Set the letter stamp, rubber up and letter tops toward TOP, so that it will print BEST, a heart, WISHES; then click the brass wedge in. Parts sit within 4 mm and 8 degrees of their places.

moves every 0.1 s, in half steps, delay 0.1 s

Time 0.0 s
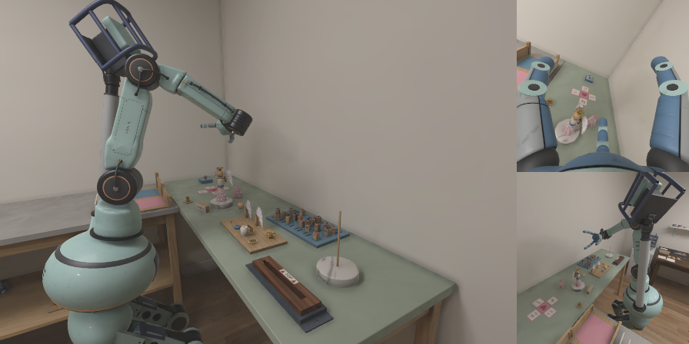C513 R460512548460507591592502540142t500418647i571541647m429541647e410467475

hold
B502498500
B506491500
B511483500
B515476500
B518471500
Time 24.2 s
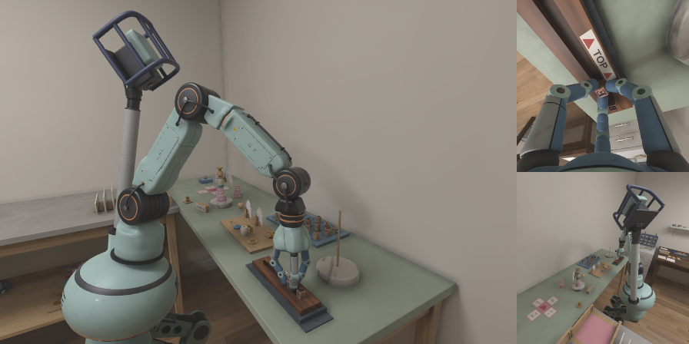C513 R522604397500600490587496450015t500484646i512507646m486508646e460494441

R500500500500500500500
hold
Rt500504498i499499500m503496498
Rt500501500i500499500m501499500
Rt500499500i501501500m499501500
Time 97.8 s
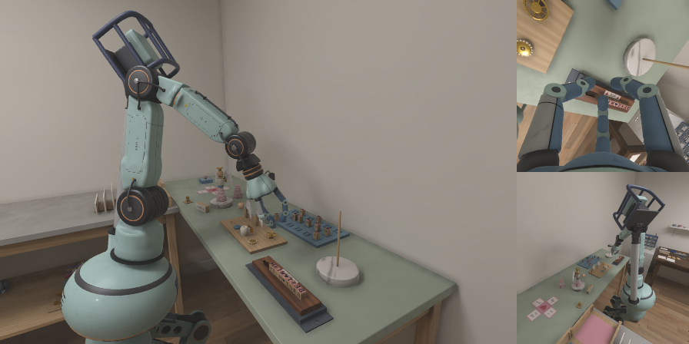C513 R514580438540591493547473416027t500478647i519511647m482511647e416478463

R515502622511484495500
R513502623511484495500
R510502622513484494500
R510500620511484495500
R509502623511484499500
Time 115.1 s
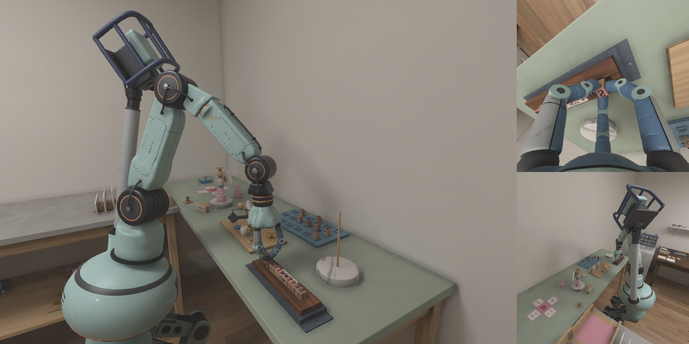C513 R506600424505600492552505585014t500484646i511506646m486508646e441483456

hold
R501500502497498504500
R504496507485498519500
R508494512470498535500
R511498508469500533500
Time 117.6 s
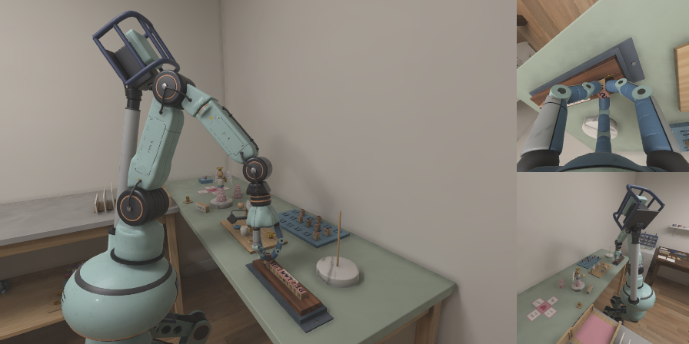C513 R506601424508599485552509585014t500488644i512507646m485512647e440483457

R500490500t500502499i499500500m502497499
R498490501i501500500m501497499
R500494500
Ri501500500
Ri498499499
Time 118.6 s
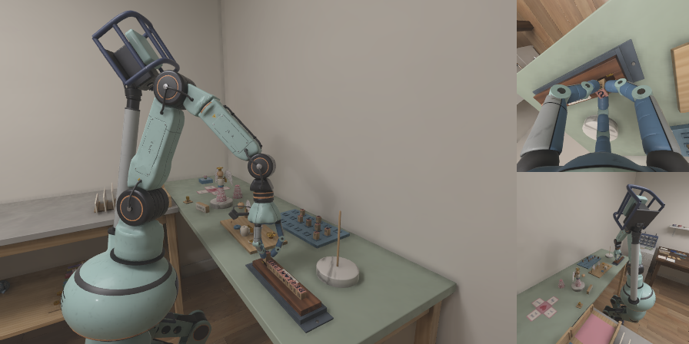C513 R506599424503598483551513585014t500486645i511506645m484510647e440483457

R511504504483500528500
R508508503491500518500
R505510502
R502506499502500495500
R502502499505500491500
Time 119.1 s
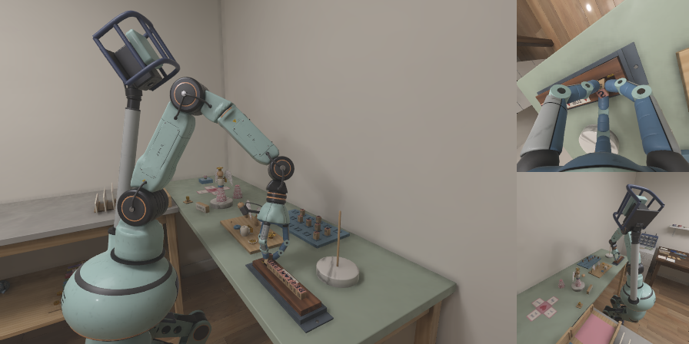C513 R508601425484594471547533582014t500486645i512506645m485510647e451488457

hold
R500500500501500497500
hold
hold
R497502499505500488500
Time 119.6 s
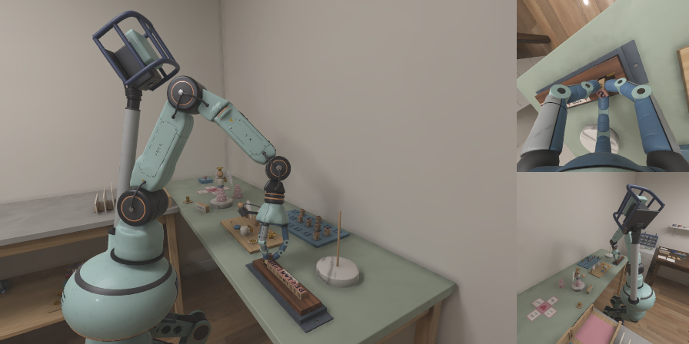C513 R508601425488596473549529582014t500486645i512505645m485510647e450487457

R492504497512500479500
R488502495513500476500
R489506496512498479500
R492510497511498481500
R494514496509500487500i498499499
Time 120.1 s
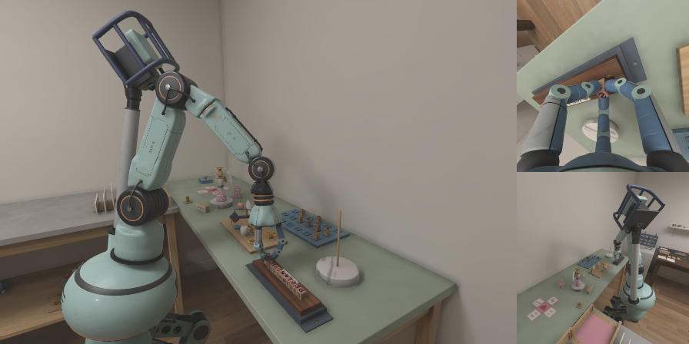C513 R507601424506598482552512585014t500488644i512506645m484511647e442483457

R496518497505500493500i498498499m504497498
R499520498503500496500t500500501m505496497
Rt500498503i497499499m506493497
Rt500497503
R502518499503500501500
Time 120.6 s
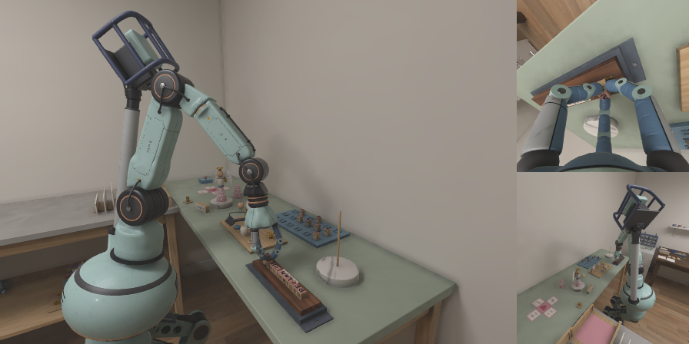C513 R506602424512598484553507585013t500491642i512507646m484513647e439482457

hold
hold
R509508505492500520500
R515498508479500535500
R514494506474498524500t500501500m504496498
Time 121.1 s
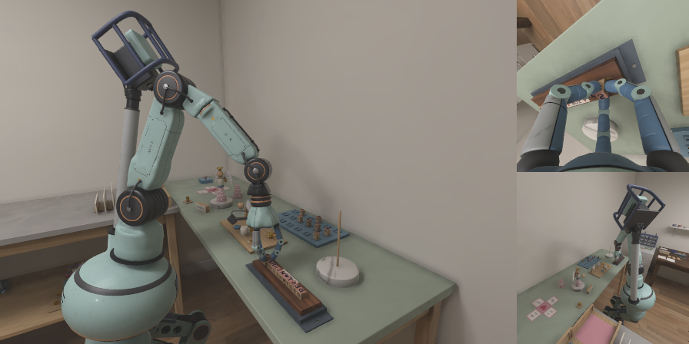C513 R507602424503598480552516584013t500486645i510506645m485510647e441483457

R503494505477496502500t500504498i500499499m502497498
R494498505483496488500i500499500m502498499
R493504504489498481500i501499500
R494506501500498478500
R492504497508500476500
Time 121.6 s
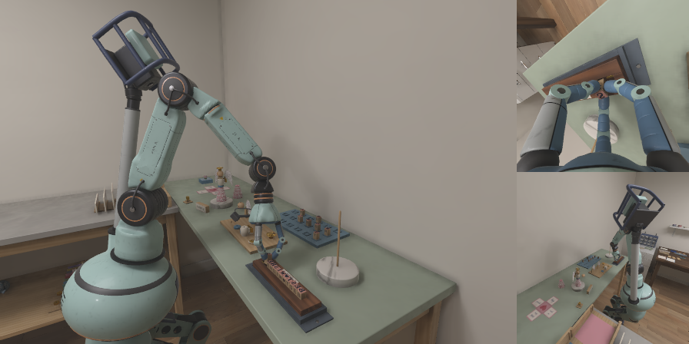C513 R507601425504593464551529581013t500486645i510505645m485511647e442484459

R491504495511500481500
R495504498510500488500i497500499m503496498
hold
R499500498502500499500
Ri499499500
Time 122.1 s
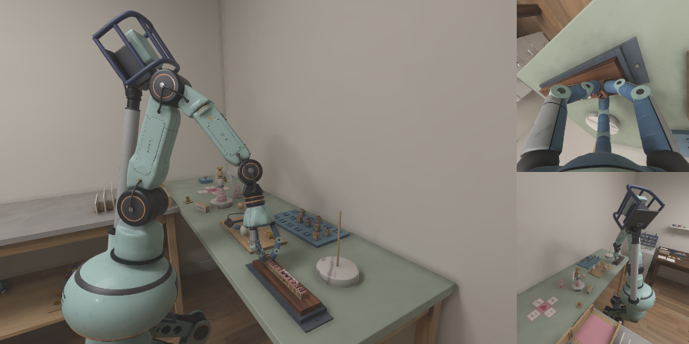C513 R506602425518594471554515583013t500487645i510505645m485511647e436481459

hold
hold
R500504500505500502500i500498500m503497499
R499506498508500503500
R500506496509500505500
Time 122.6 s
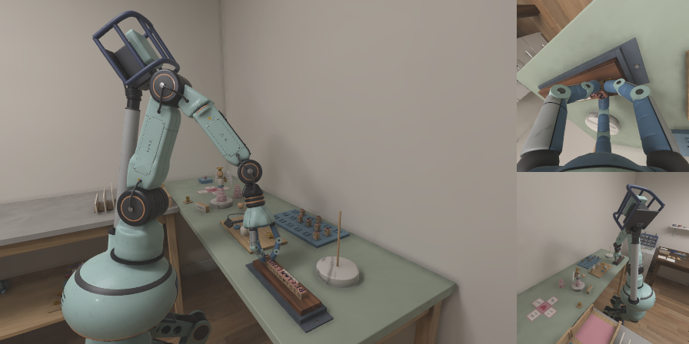C513 R506603425517595474553514583013t500487645i510504645m485511647e436482459

R503504496512500505500
R503504496512500507500
R501504497512500505500
R501500497508500503500t500502500i501500500m502497499
R500500500
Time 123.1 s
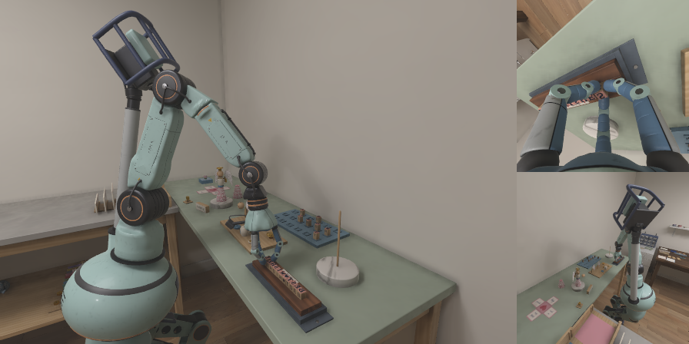C513 R506604424513598482553508585013t500487645i511504645m485511647e439483457

hold
Rt500502499i498502499
Rt500501499i498501499
Rt500501500i499500500m501499500
Rt500499500i502499501m499501500
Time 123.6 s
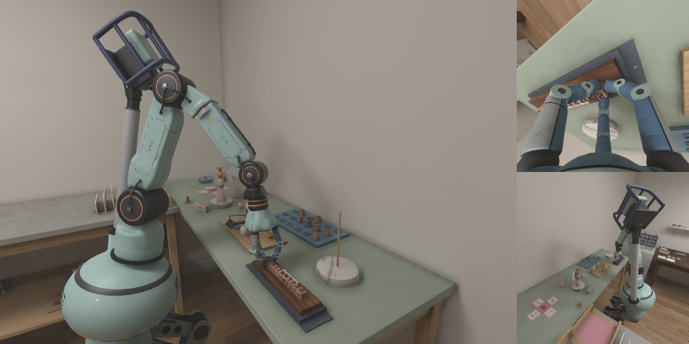C513 R506604424512598484553507585013t500486646i510505645m485511647e440483457

Rt500497500i504501501m497502500
Rt500496500i505501501m496502500
Ri504502500
Rm499500500
Ri503501500
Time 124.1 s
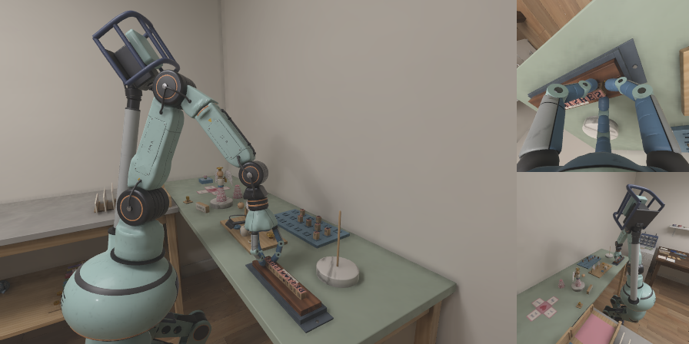C513 R506604424512598484553507585020t500482646i513505645m481513647e440483457

R500498500
R500488500i502501501
R500474500t500496500i506504501m497501500
R500452500501500497500t500495500i505505501m497501499
R500432500503500492500m498500499
R500408504506498490500t500497500i502503500
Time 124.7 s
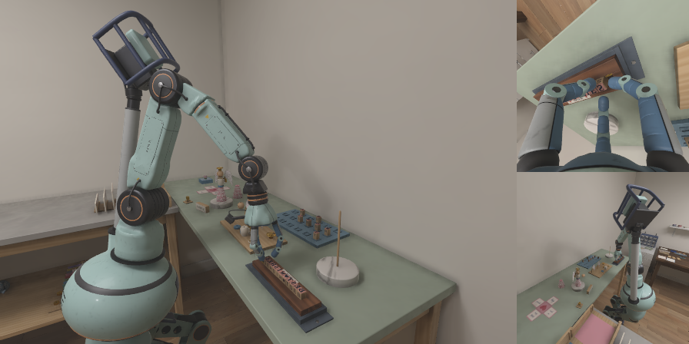C513 R506598424513598484553507585028t500479646i519509646m480513647e435481458

R502388508508498489500t500498501i501502500
R503380516510498493500
R504380527511498499500
R506388544511496508500
R507396561510496515500
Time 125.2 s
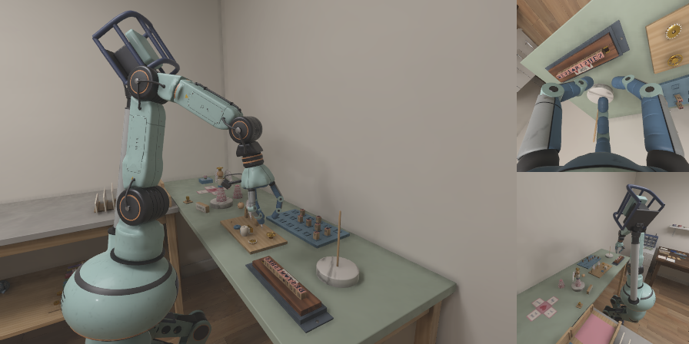C513 R506569428520598492551496586033t500475647i521512646m479513647e418478463

R510420584509496518500
R509444605507498519500
R504474618506498517500
R500494623509496509500
R493502623514496487500
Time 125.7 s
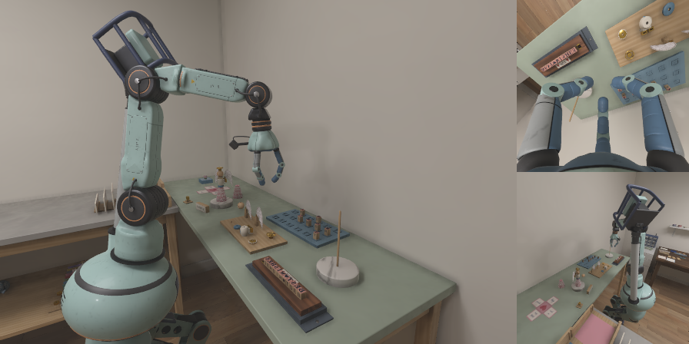C513 R507550449507600498549498587033t500475647i521512646m479513646e418478462

R485504625520496464500
R476502625522496454500
R473504622522496454500
R469504620523496464500
R466504621520496477500
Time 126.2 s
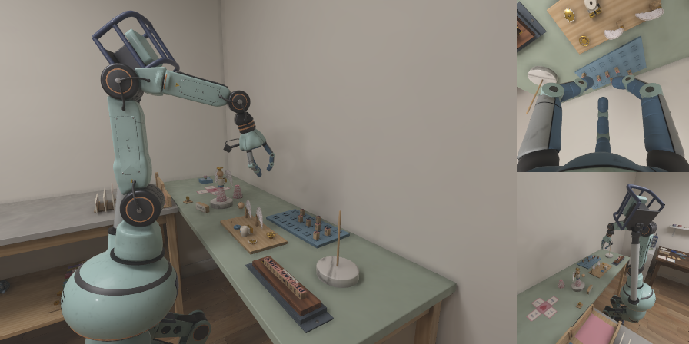C513 R504550486534593514541472587033t500475647i521512646m479513647e400477454

R459502622518494491500
R455502618517492503500
R448504617517492507500
R443504615515492508500
R435502612513492509500
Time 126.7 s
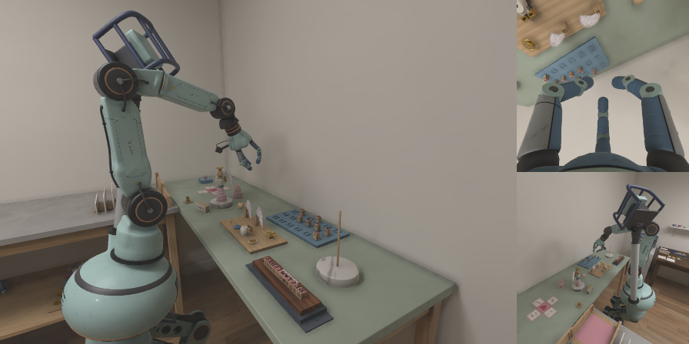C513 R494549514540587528535457583033t500475647i521512646m479513646e403477443

R428502608512492512500
R423502602512492512500
R417502598512492512500
R411504592512490512500
R407504588511490513500
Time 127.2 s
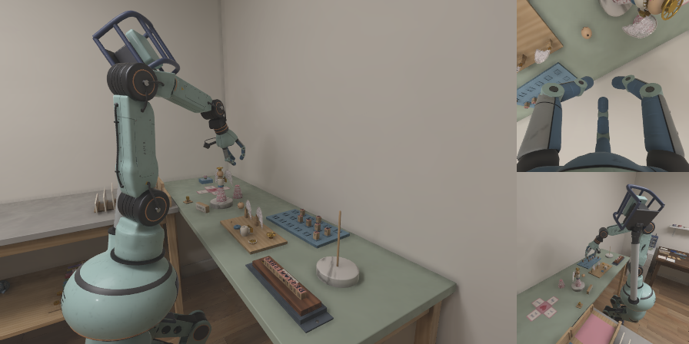C513 R473549545530586541534451580033t500475647i521512646m479513646e415477444

R404504582508492512500
R398502579508492512500
R394502574509492514500
R392504571507492514500
R389504565506492513500
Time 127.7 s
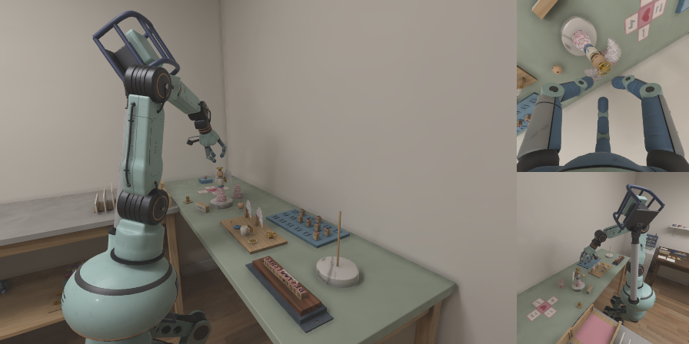C513 R449549565519586548534449579033t500475647i521512646m479513646e423478452

R387506560506492513500
R385512556506492513500
R387528551504492513500
R402558541503492512500
R418586533501492511500
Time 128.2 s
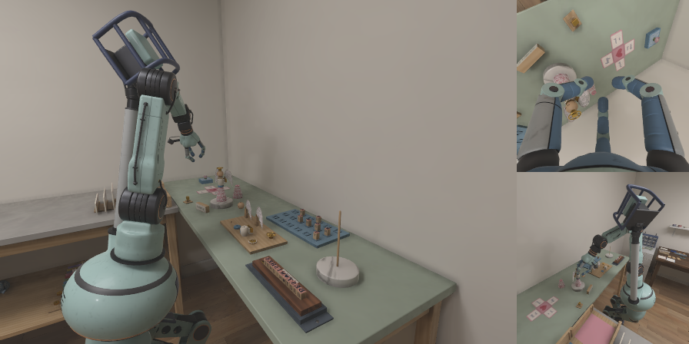C513 R417552582505585553535449579033t500475647i521512646m479513646e424479465

R438606524492494506500
R454616516479496503500
R470616512465496501500
R483610511453496500500
R491592509448498499500
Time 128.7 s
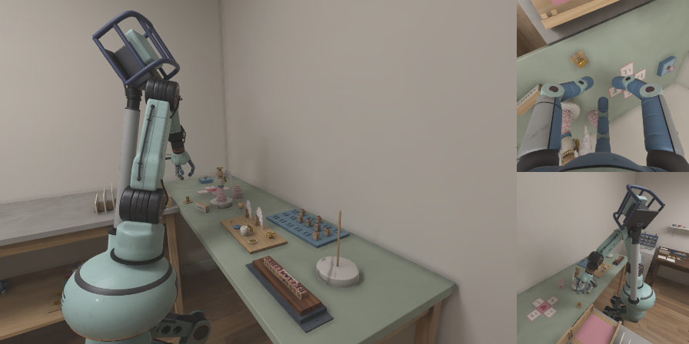C513 R402580588499592540534463586033t500475647i521512646m479513646e420484487

R496570506450498498500
R499546503462498499500
R498528501475498499500
R498512501488500499500
R500502500496500500500
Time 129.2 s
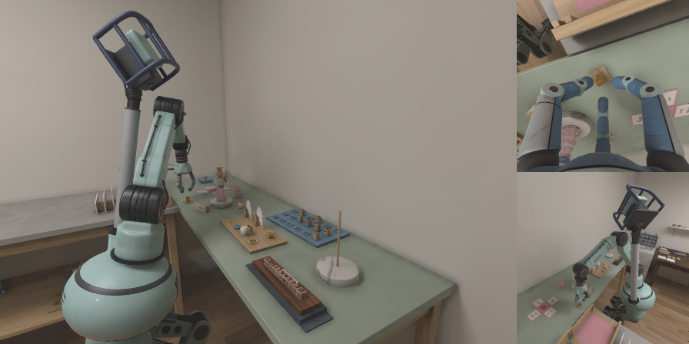C513 R400597588500600502532498595033t500475647i521512646m479513646e415497510

hold
hold
R505504502502540499500
R508506503502578499500
R511508504500590500500
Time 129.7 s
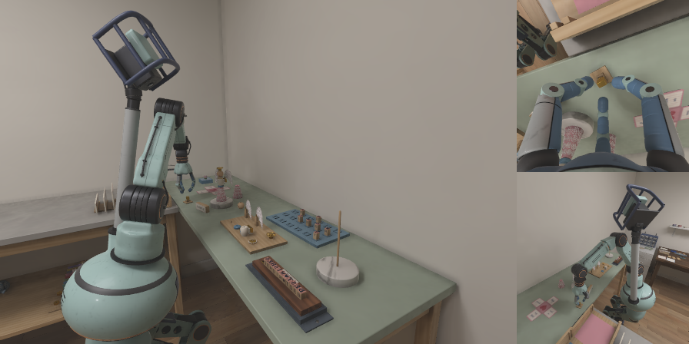C513 R400597588500600500535500594033t500475647i521512646m479513646e415498511

R511508504500590500500
R510508502500586500500
R510508502501580497500
R508508503501574497500
R506508504500568500500
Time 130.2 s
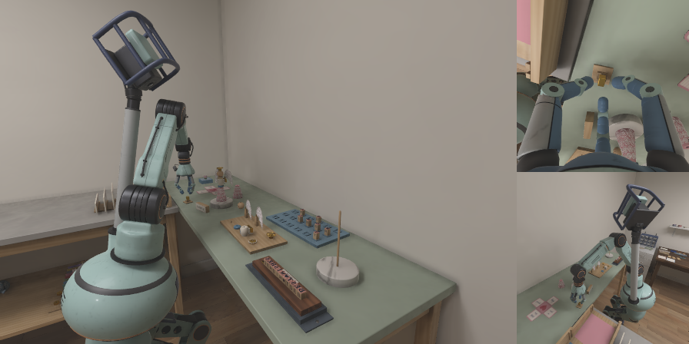C513 R403600589500600500595500532033t500475647i521512646m479513647e416499512

R507508501500562500500
R507508501500552500500
R505508502502542499500
R503508501502534499500
R502506499500522500500
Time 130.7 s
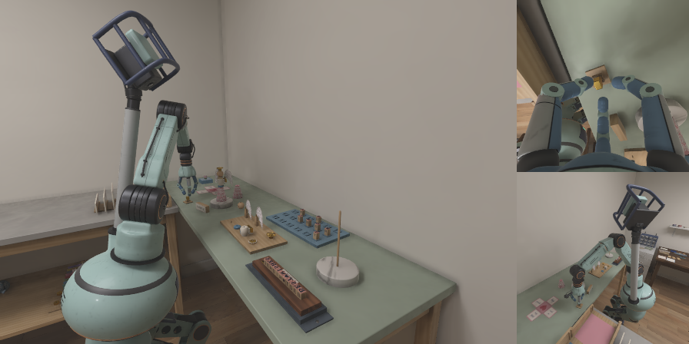C513 R405602590500600500598500483033t500475647i521512646m479513646e417500513

R503508501500514500500
R501516502
R500522500
R499522498
R500516500t500507500i495498500m505497500
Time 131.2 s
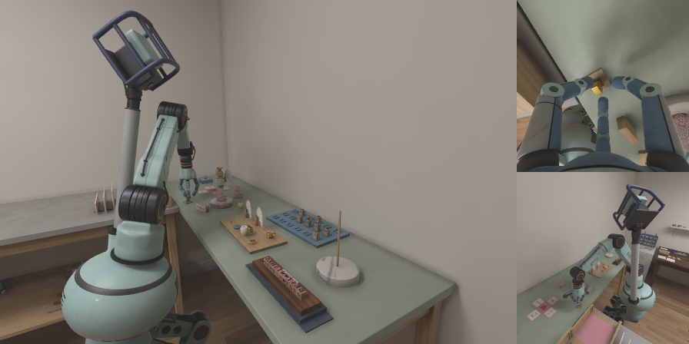C513 R405605590500600500595500468033t500475647i521512646m479513646e417501514

R500508500t500504500i498499500m502499500
Rt500505498i494497498m506496498
R500500500t500506500i496498500m504497500
Rt500505500
Rt500499501i498499501m498501501
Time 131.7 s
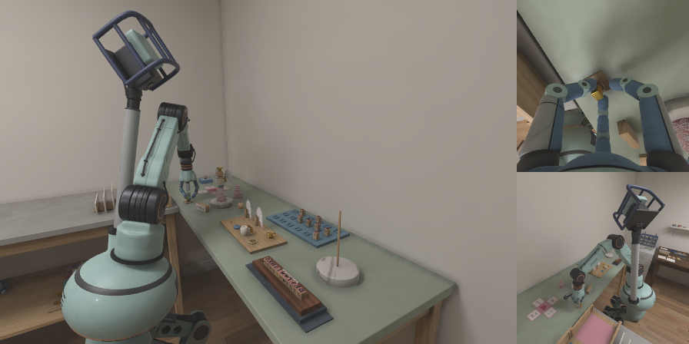C513 R405608590500600500595500468023t500481646i517510646m483510646e417502515

Ri497498501
Ri496498500
Rt500505498i498498498m505497498
Rt500509497i495497496m509494496
Rt500505500i499499500m504497500
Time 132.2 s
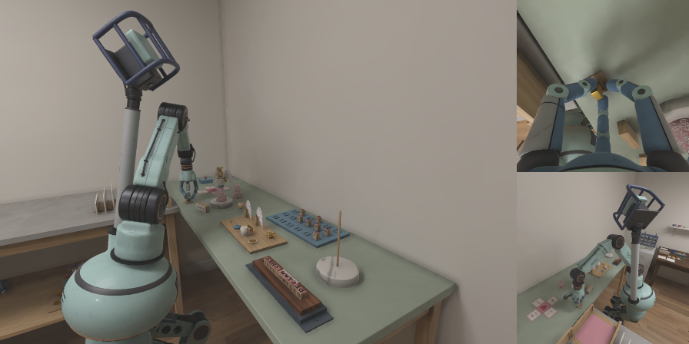C513 R405608590500600500595500468019t500481647i512507646m483510647e417502515

Rt500501499i499499500m501498499
Rt500504498i496497499m505495497
Rt500508495i491495495m509492494
Rt500508496
Rt500508496i494497497
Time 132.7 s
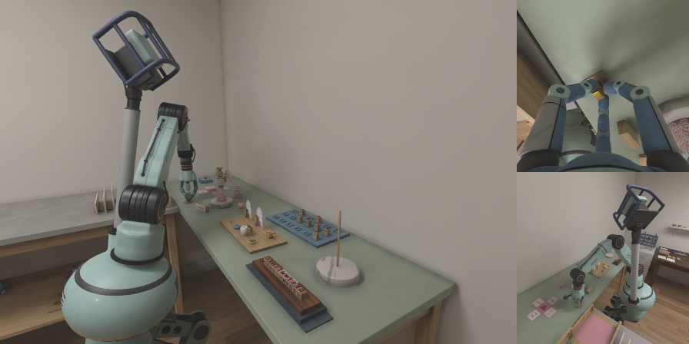C513 R405608590500600500595500468013t500483646i509505644m486510646e417502515

Ri497499499m507491496
Ri498499499
hold
R500498500
R500488500
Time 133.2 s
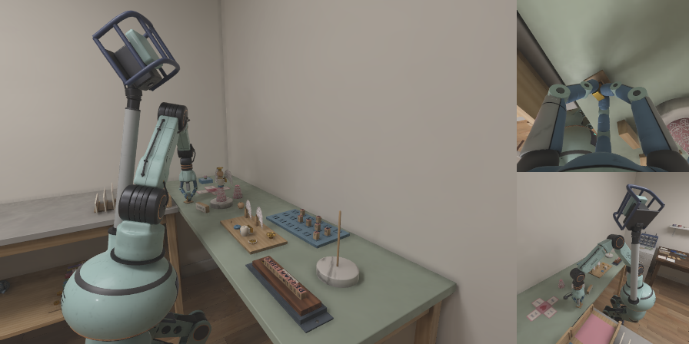C513 R405608590500600500595500468009t500484646i504502642m486510646e417502515

R500474500
R500452500507500501500t500507497m507490495
R501432497518500500500
R504408494533498499500
R505390493544496499500
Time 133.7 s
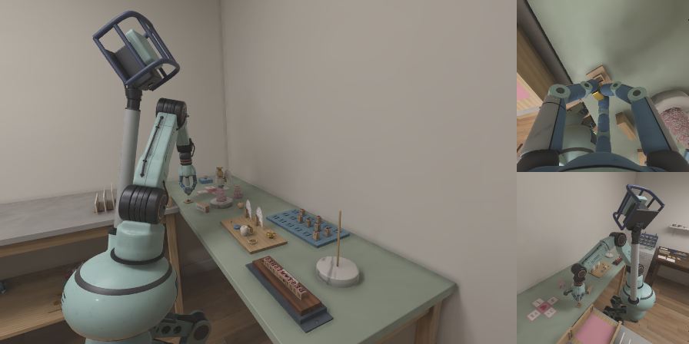C513 R405600590500600504595501468009t500484646i504502642m486510646e418497509

R511380490552492497500
R518382487553490494500
R531384482542488491500m506489495
R545390478527486487500
R564408471512486483500
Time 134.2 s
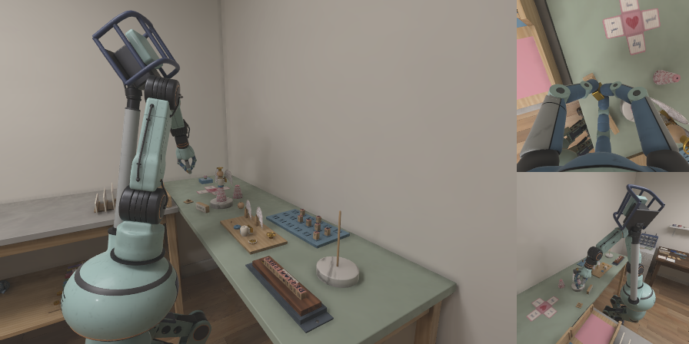C513 R410566588502588548597510478009t500484646i504502642m486509646e422481477

R582428462500488482500
R597458453495490480500
R604484445495490480500
R606498439492490479500
R604500434491490478500
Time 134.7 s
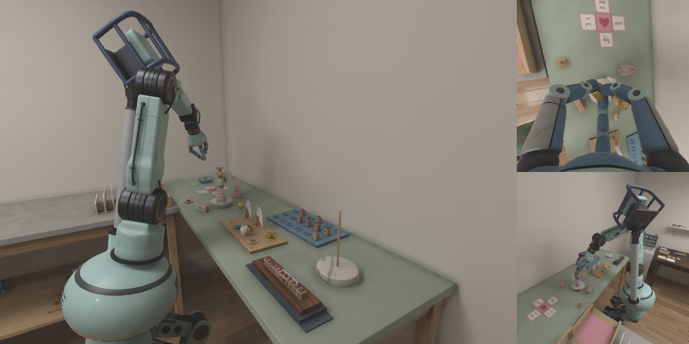C513 R430551578509585552599496489009t500484646i504502642m485509646e424479459

R602500430489490477500
R597502426489490477500
R594502423488490479500
R591502418486490480500
R587502413485490478500
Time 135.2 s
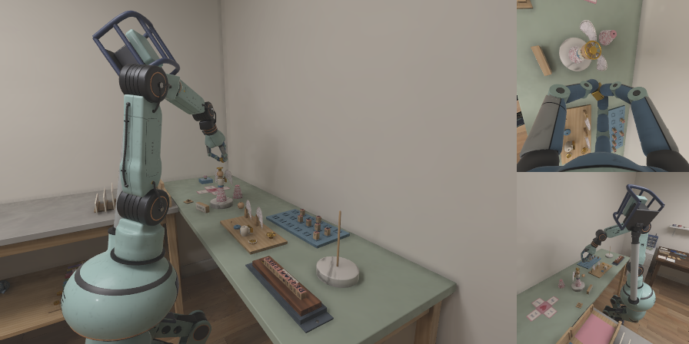C513 R458550559521586547597475500009t500484646i504502642m485509646e420478448

R584502408483490479500
R578502404482492482500
R574502401482492482500
R568502398480490483500
R560502395479490484500
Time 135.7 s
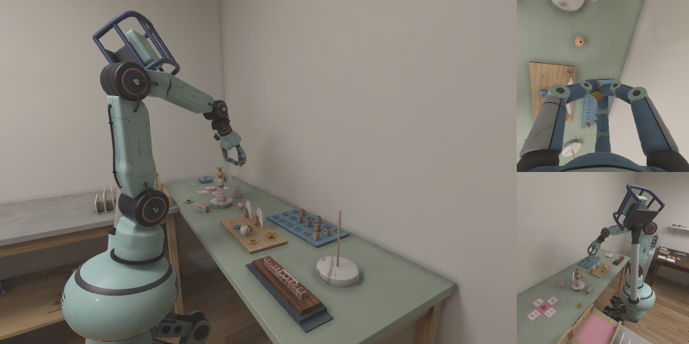C513 R482550532534586538590458515009t500484646i504502642m485509646e409477442

R556500392477490485500
R552502388476490487500
R546502384477490494500
R541502384475490503500
R538500381472488520500
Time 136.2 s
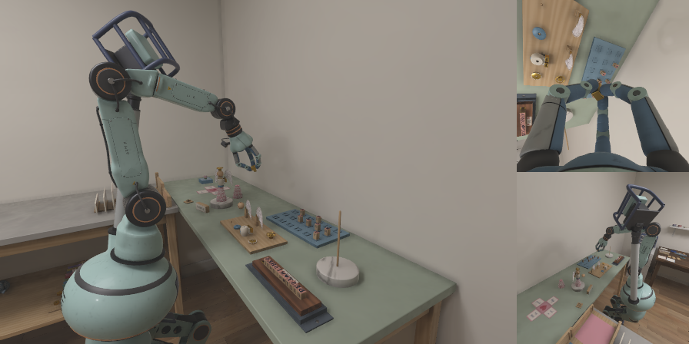C513 R497550502541588525582453533009t500484646i504502642m485509646e397478446

R535500380471486536500
R531500380471484545500i500499500
R524500379473484544500
R517502376479484530500
R511506377484484512500
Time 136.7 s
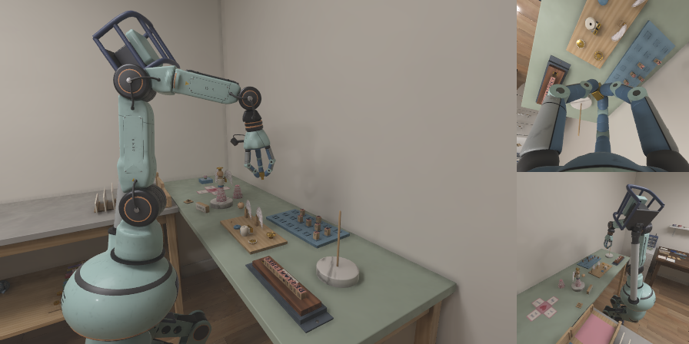C513 R504550470510599506584488553009t500484646i504502642m485509646e412477460

R504520380489484496500
R498540387492484488500
R496568409493484486500
R493594430493484486500
R492612453488484488500
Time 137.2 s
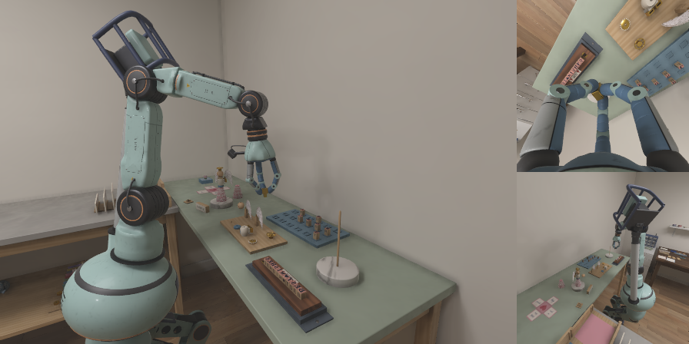C513 R505558440512599499574491566009t500484646i504502642m485509646e416478463

R493620468482484495500
R497618481479484512500
R502612490478486528500
R505594496480490541500
R505574497483492544500
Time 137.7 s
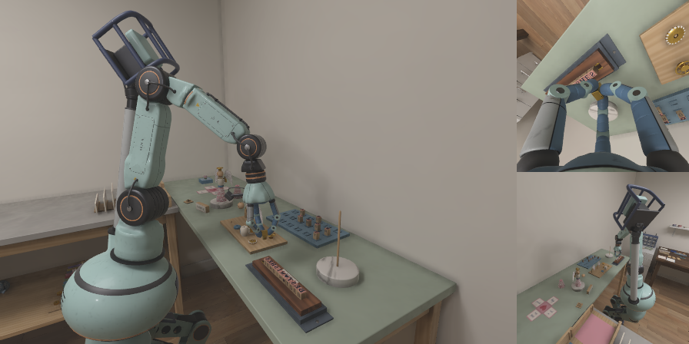C513 R504588431508599486564505577009t500484646i504502642m485509646e429480460

R505548497487494537500
R506528495492498529500
hold
R501504497
hold
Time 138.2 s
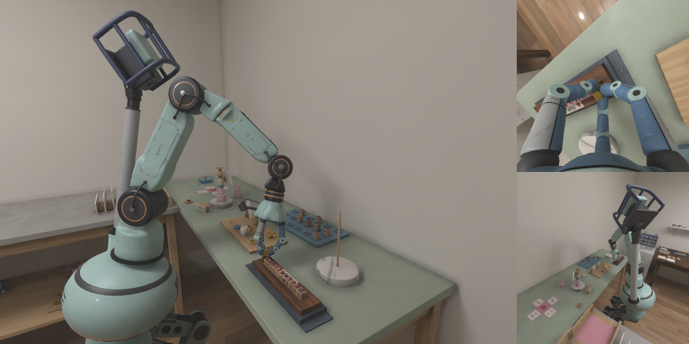C513 R505600430480595476555531577009t500484646i504502642m485509646e450487458

hold
R501504497502490508500
R503508496503484514500
R504510498503488510500
R502508499
